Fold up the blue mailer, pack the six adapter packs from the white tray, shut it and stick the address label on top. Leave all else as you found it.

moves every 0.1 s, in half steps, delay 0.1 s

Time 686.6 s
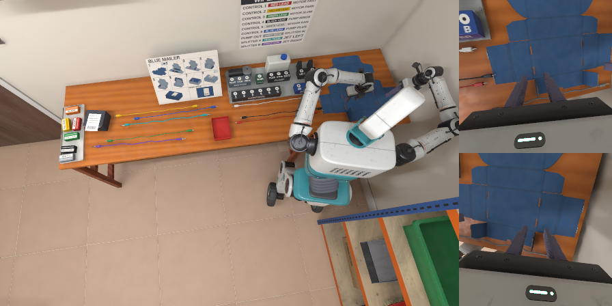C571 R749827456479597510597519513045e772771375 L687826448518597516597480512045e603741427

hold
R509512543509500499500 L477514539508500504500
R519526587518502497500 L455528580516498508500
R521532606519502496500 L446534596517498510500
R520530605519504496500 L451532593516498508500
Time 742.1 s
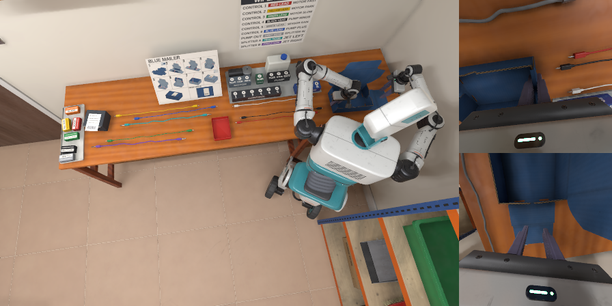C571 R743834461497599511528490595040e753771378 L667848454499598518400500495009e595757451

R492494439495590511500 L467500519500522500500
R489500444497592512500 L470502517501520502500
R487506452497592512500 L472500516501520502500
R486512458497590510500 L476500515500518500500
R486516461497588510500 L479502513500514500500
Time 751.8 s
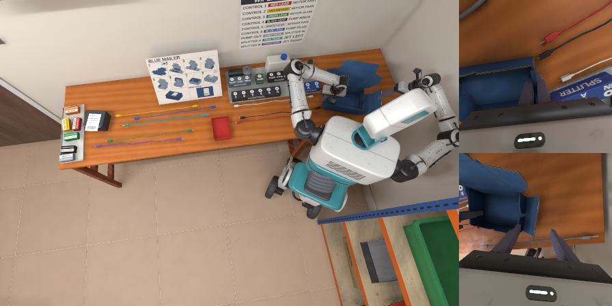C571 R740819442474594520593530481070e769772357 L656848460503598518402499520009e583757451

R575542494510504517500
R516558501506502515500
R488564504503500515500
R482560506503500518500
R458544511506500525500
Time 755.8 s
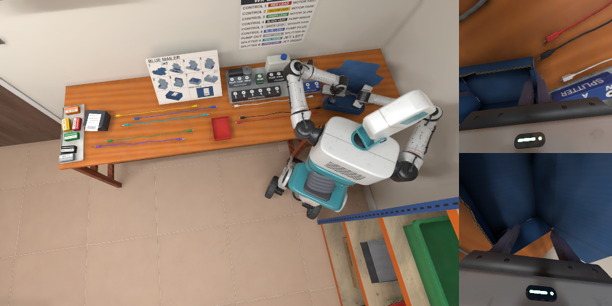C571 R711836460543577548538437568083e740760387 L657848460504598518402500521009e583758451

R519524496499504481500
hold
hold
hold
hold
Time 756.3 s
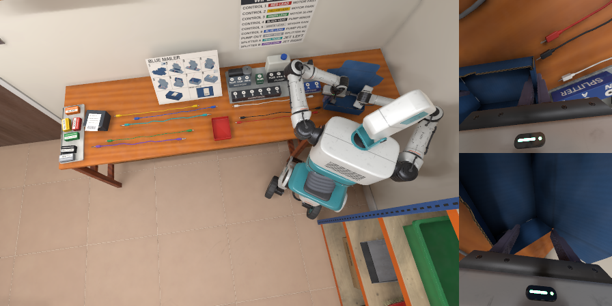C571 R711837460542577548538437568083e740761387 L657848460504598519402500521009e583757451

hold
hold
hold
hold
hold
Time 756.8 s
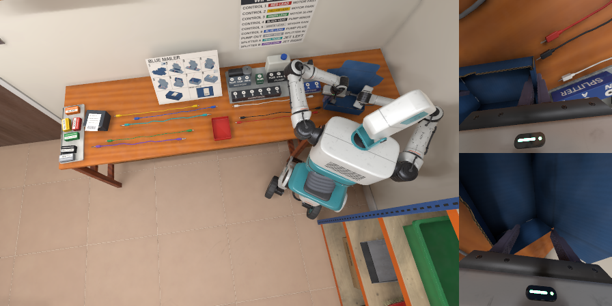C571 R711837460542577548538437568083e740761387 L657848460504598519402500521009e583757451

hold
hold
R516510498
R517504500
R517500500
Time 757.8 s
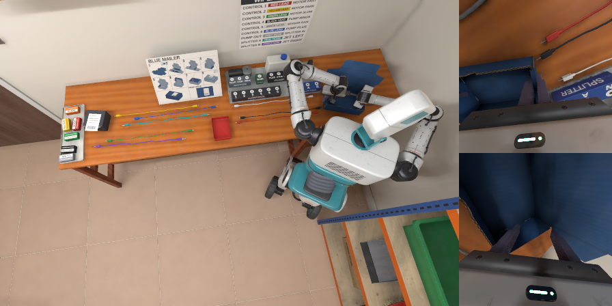C571 R712836460544576548536436568084e740760387 L657848460505598519402501521009e582758451

hold
hold
hold
hold
hold
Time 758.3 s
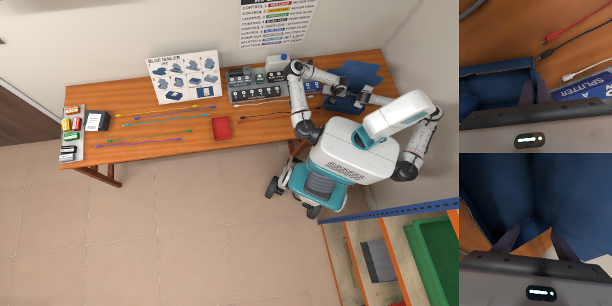C571 R712835460544576548536436568084e740760387 L657848460505598519402501521009e582758451

hold
hold
hold
hold
R504508499497510490500
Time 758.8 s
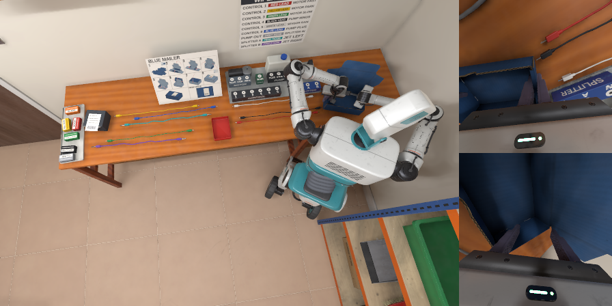C571 R712835460544576548536436568084e740760387 L657848460505598519402501521009e583758451

R500510500496514491500
R500516503497516490500
R501524502
R506530501
R507534500497510485500
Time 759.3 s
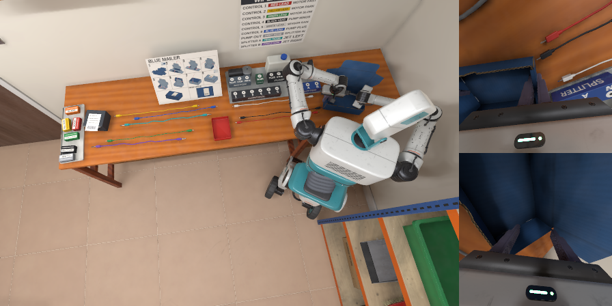C571 R711837460543577548539437567083e739761387 L657848460505598517402502521009e581758451

R510536500495510484500
R510538497
R513534498493512478500
hold
hold
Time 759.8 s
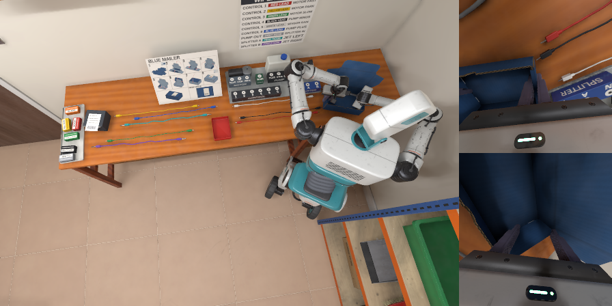C571 R710839460540579548541439568084e741762387 L657848460503598518402500521009e583758451

R511514502503500488500
R507502502510488497500
R507500500510486500500
R509502499507490500500
R509510499503496498500
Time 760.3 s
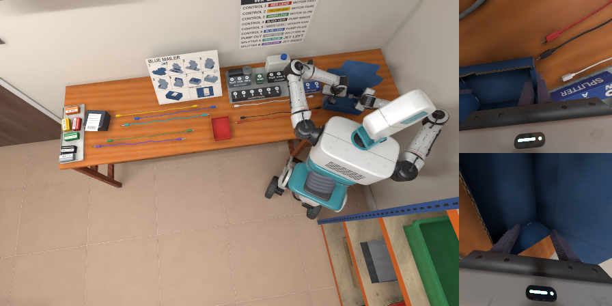C571 R710839461530576558535435567083e748762382 L657848460504598518402500521009e583758451

R509516499
R512518499498502497500
R510524497
R510524497
R510522497494504502500
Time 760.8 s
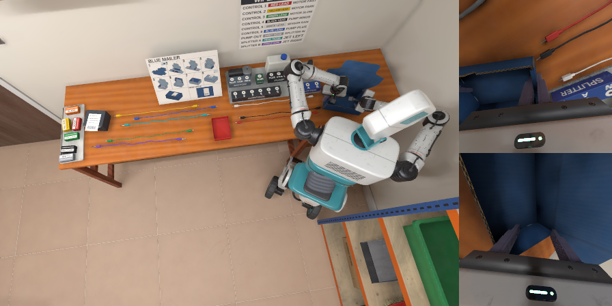C571 R710840461531574560532433566084e748763382 L657848460504598518402500521009e583758451

R512522496
hold
R510522497
R506522498
R502524499
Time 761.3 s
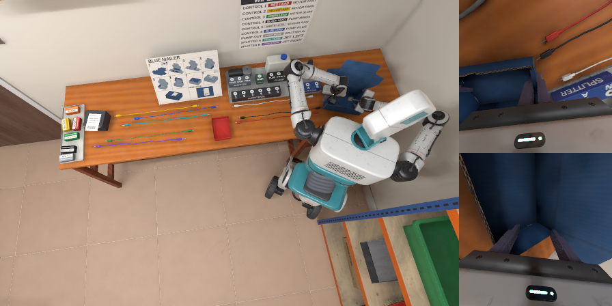C571 R710840461532574560532432566084e747763382 L657848460504598518402500521009e583758451

R502528499492502503500
R502532499492498503500
hold
R500532497
hold
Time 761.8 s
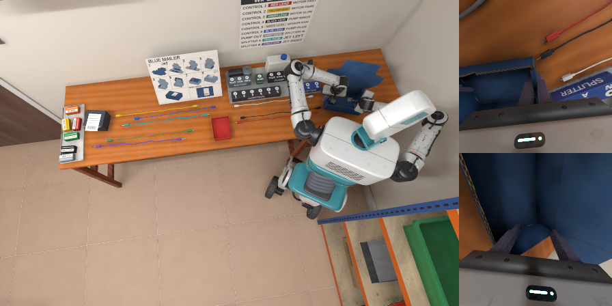C571 R710840461532573561531431566084e747763383 L657848460504598518402500521009e583758451

hold
R500530497490502507497
R500530497490502507496
R502528499492500506509
R502528499
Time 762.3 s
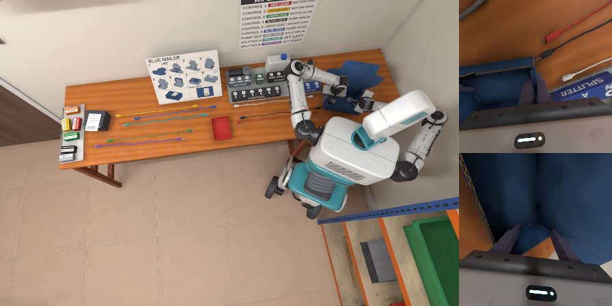C571 R710840461532573560531432566084e747763383 L657848460504598518402500521009e583758451

R502522499492500506490
R500510500
R500502500492504506500
R500496500494506505500
R504494499495506504500
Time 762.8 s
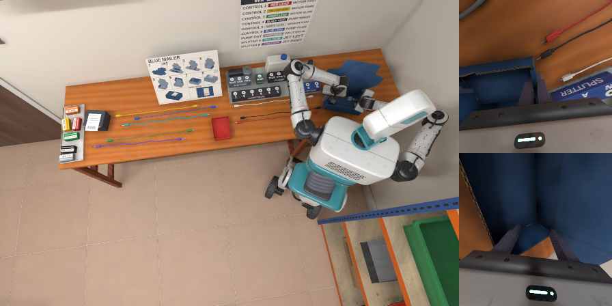C571 R710839461532574559533433567074e747763383 L657848460504598518402500521009e583758451

R509498496497504502509
R515500497
R512500499501498502500
R510502500
R509502499500496500500
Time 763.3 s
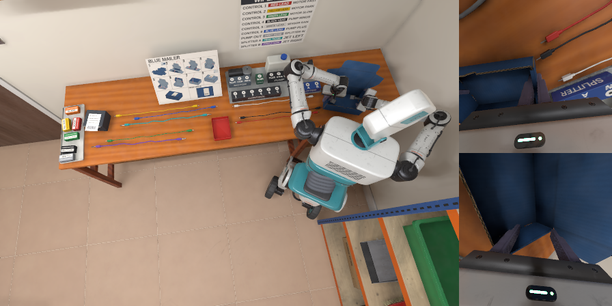C571 R712839460531576558534435567083e749762381 L657848460504598518402500521009e583758451

R510502500
hold
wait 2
R507508500
R506514501
R506520501
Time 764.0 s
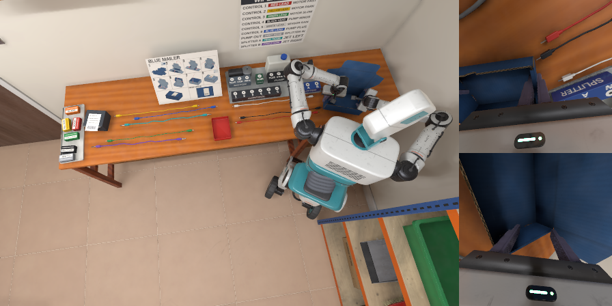C571 R712839460529576558534435568083e750762380 L657848460504598518402500521009e583758451

R506520501
R504524499
R502530499494500499500
R502532499493498500500
R502534499
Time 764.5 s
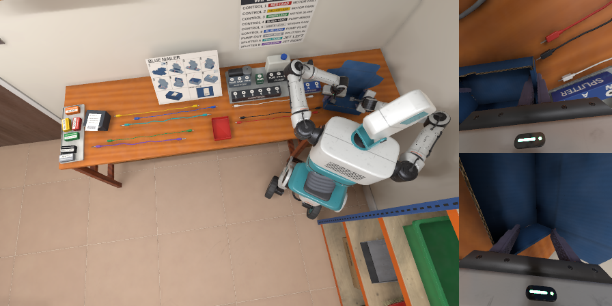C571 R712841461531574560533433566084e749764381 L657848460504598518402500521009e583758451

R503534498490498503500
hold
hold
hold
R502526499490502503503
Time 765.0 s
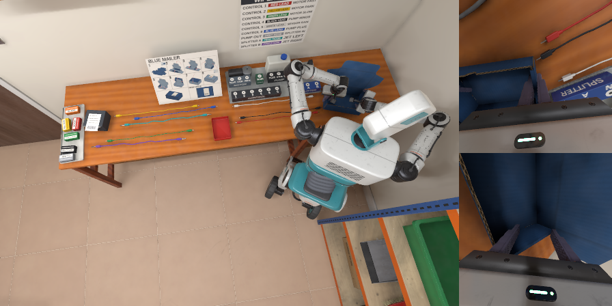C571 R712841461531573561531432566084e749764381 L657848460504598518402500521009e583758451

R499520498492506503500e485496511
R494508499492508503500e485492511
R493498500491508504503
R491490501492506503500
R491486501496504501500
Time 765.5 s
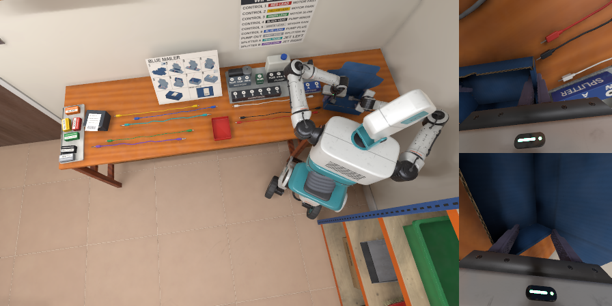C571 R712840461533575557536434566087e747763382 L657848460504598518402500521009e583757451

R496490501
hold
hold
hold
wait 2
R508492494498522514500
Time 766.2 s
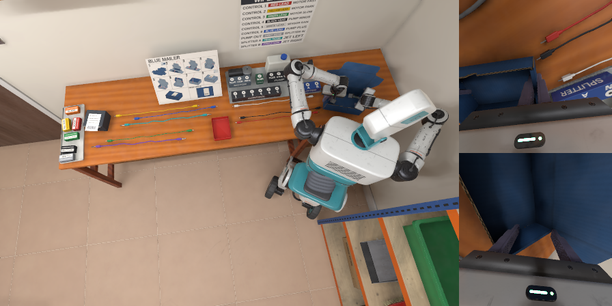C571 R711838461534576555537435567086e746761383 L657848460504598518402500521009e583757451

R517484485496544528500
R522486476492560540500
R522496472491572549484
R514512468491576551500
R501528467491576549464
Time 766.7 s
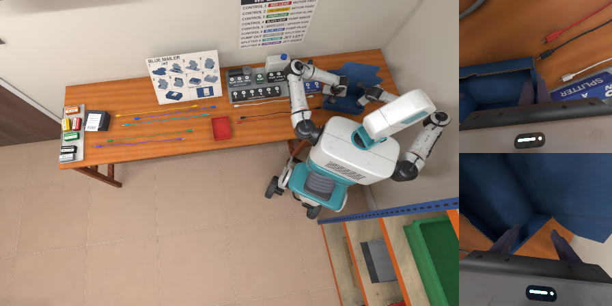C571 R715835456530588538578455544086e749763381 L657848460504598518402500521009e583757451

R492534471491572546500
R483536477492566543461
R485534486495550534500e513524491
R488528494497534522500e509516491
R494520499498518511500
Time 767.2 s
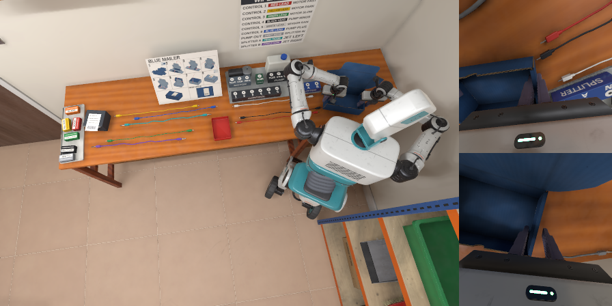C571 R712845449506598518599497484037e754773377 L657848460504598518402500521009e583758451

R497516500498504504463
R500510500
R500504500500500500500
hold
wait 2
R501486502 L499490498
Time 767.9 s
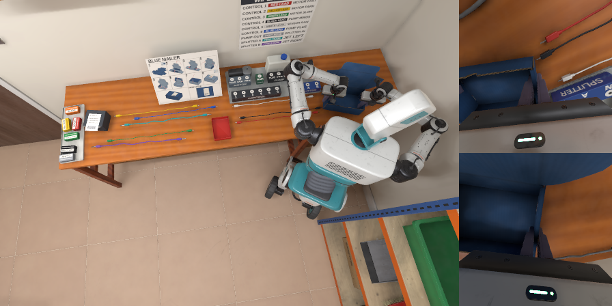C571 R712847449503599517598500479009e754774377 L657848460504598518402500521009e583758451

R502466499500502500500 L503468500501502502500
R508436487500506500500 L512438499501506502500
R513418473500512500500 L518420494500512500500
R517410463500516500500 L526412491500516500500
R521412455498520501500 L532414489500520500500
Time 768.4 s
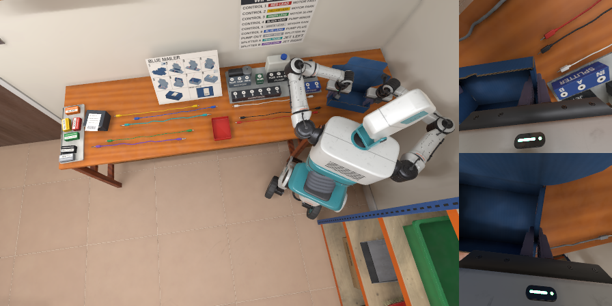C571 R714830443505599516596500471009e757766373 L660831459505598518404500528009e583751449

R522424452498522501500 L536426488500520500500e521464492
R520442453498522501500 L535444490500520500500
R516468464498516501500 L529470492500516500500
R511488477500512500500 L518490494500510500500
R505498489 L509500499500506500500
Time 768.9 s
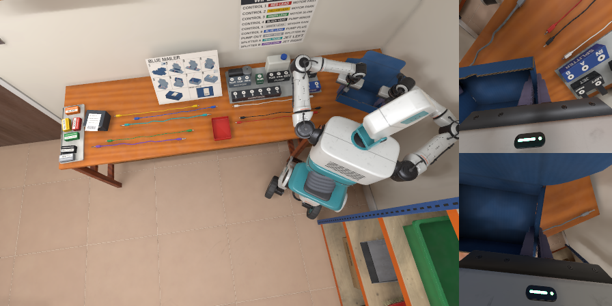C571 R719817432507599515590500457009e763759366 L668818456508598517410500543009e588745448

hold
hold
L500500500
R500500500501502502500
hold
hold
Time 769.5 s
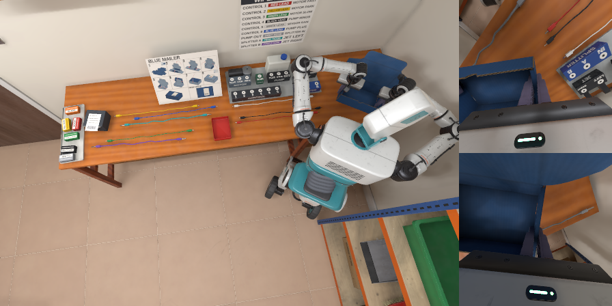C571 R719817432507599515590500456009e763759365 L669818456508598517410500544009e588745448

L499500498
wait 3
B500500501
B500500505
B500500510
B500500515
B500500519
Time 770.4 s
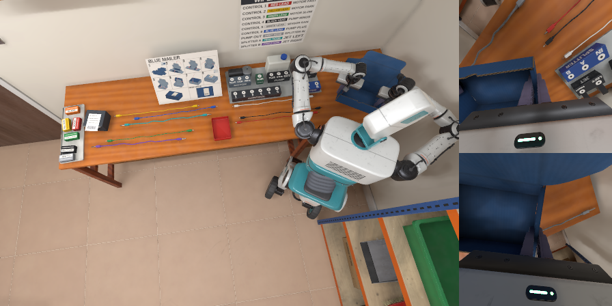C571 R717817433507599515591500458009e762760369 L666818457507598517409500542009e585745446

B500500524
R498498501 B500500529
B500500534
B500500539
R498500501 L499500498 B500500543
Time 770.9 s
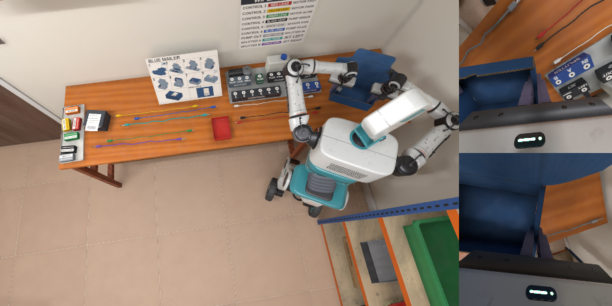C571 R708817440506599516594500466009e759759379 L655818459506598517406500533009e576745441

B500500547
B500500552
L500500500 B500500556
B500500559
R498500501 B500500562
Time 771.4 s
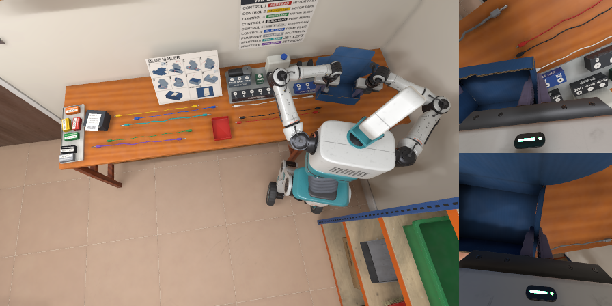C571 R684817452502599517599500487009e746759406 L629818459502598518401500513009e553745423

B500500566
R498498501 B500500569
R498498501 L499500498 B500500572
B500500575
B500500577
